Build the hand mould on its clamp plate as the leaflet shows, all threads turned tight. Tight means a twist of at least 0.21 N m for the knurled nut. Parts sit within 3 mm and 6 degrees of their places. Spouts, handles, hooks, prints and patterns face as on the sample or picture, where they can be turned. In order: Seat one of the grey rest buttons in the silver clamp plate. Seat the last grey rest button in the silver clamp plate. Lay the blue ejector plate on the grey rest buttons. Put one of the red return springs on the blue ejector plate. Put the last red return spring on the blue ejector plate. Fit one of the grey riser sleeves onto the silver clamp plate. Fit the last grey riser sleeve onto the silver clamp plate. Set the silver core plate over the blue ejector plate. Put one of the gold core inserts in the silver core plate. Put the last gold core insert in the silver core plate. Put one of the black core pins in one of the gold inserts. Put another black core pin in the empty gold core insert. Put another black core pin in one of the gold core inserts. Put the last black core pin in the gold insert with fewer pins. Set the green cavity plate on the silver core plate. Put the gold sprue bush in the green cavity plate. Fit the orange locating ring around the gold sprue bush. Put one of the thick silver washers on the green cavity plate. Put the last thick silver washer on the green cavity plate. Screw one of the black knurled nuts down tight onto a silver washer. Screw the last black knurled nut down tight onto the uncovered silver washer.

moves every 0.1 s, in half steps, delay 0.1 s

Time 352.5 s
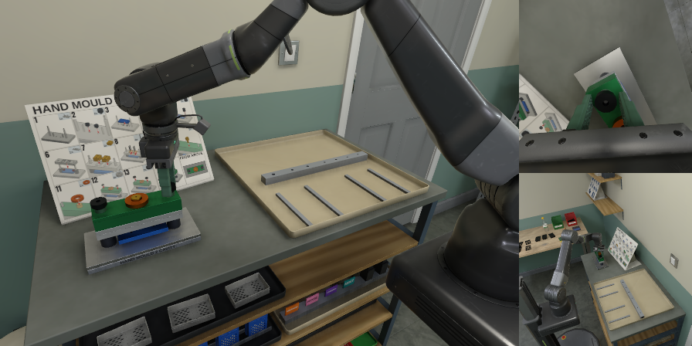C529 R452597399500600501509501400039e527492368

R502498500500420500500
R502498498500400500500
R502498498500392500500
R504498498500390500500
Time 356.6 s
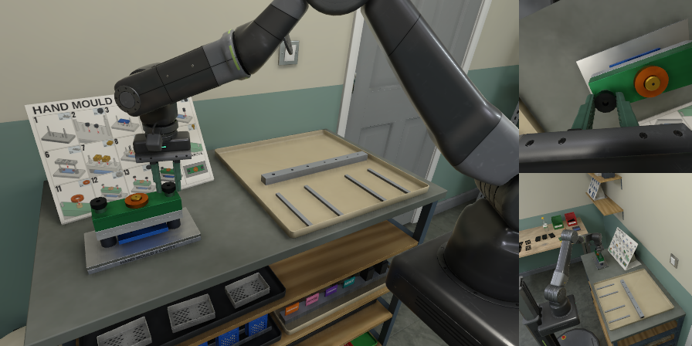C529 R452597399500600501401500486030e527492368

R504498500500614502500
R504498500500614502500
R504498500500614502500
R504498500500614502500
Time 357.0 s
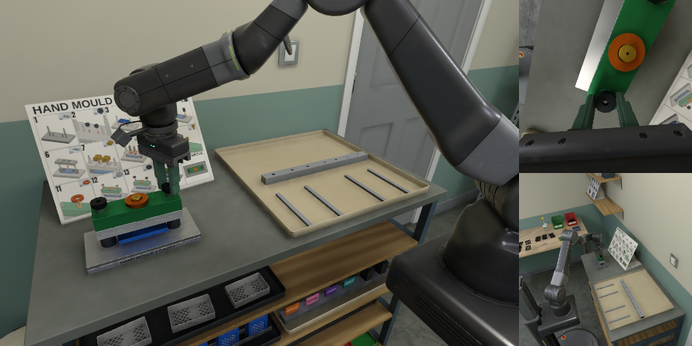C529 R452597399500600501423500564030e526492368

R504498500500614502500
R504498500500614502500
R504498500500614502500
R504498500500614502500
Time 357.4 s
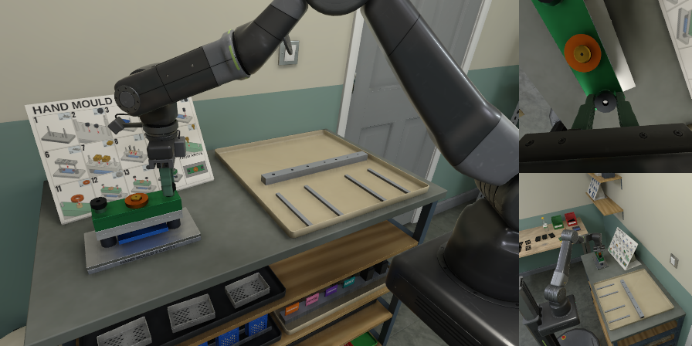C529 R452597399500600500495500600030e527492368

R504498500500612502500
R504498500500612500500
R504498500500614500500
R504498500500614502500
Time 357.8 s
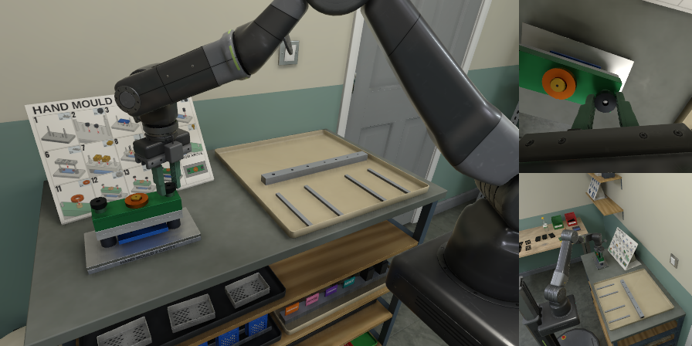C529 R452597399500600501570500572030e527492368

R504498500500614502500
R504498500500614502500
R504498500500614502500
R504498500500614502500
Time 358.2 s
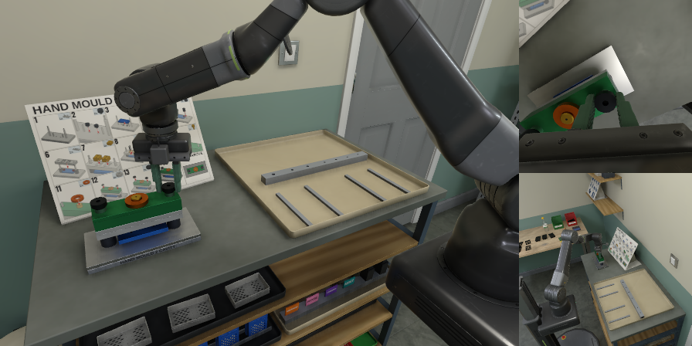C529 R452597399500600501600500497030e526492368

R504498500500608502500
R504498500500584502500
R504498500500556502500
R502498498500530500500
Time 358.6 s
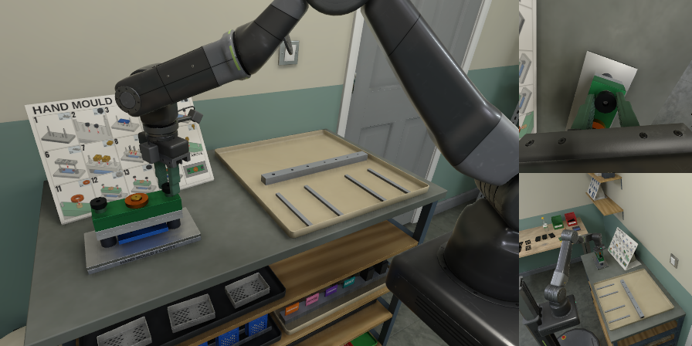C529 R452597399500600501577501436031e527492368

R502498498500512500500
hold
hold
R502498500500502500511
hold
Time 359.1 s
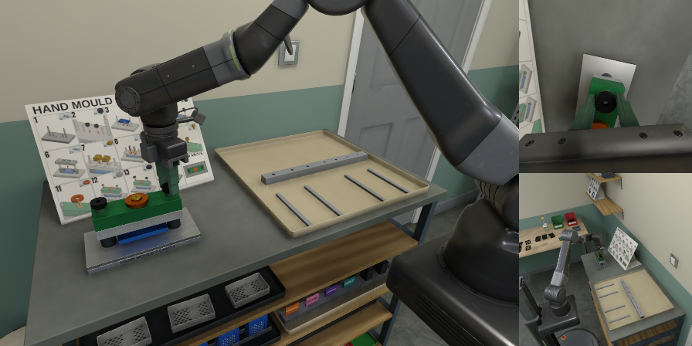C529 R452597399500600501571501430031e527492368

hold
hold
R504492498
R504480498
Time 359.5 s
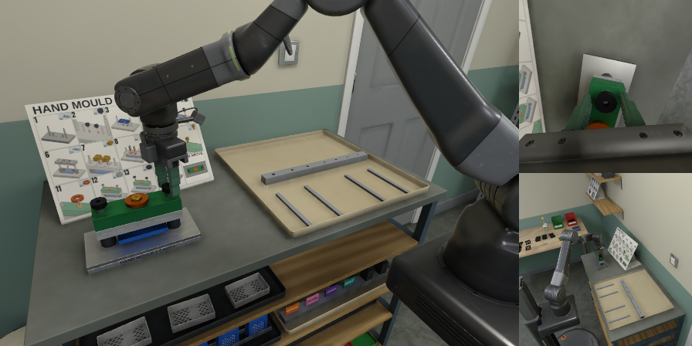C529 R452597399500600501571501429042e526492368

R504460496
R506436492
R516432472
R532446446
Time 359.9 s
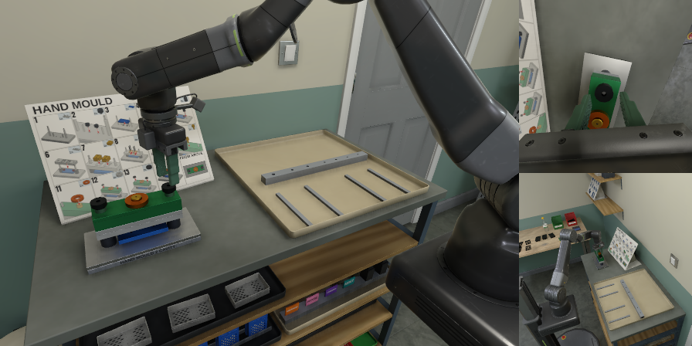C529 R452587398500600501571501429042e529489368

R540464428
R542474426
R536482438
R526488458
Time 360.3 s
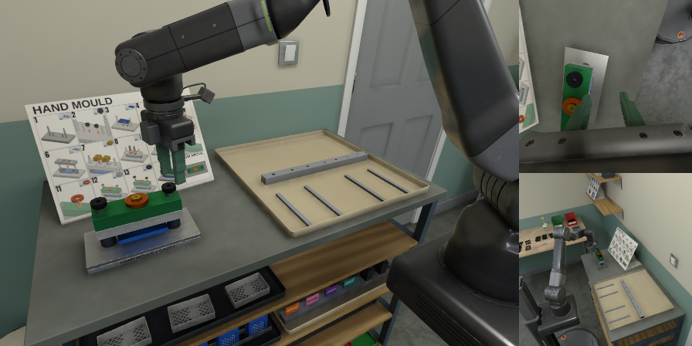C529 R460581384500600501571501429042e538480360

R514494476
hold
hold
hold
